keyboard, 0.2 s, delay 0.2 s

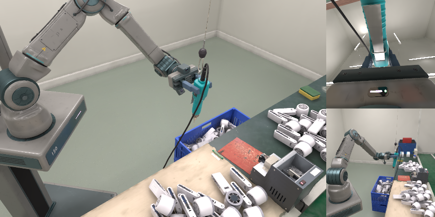R 134 457 682, 55 -12 -83, 82 -10 56, 41. Camera 1593, 1 63 78, 100 -1 0

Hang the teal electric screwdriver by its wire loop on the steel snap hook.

> j1 x41
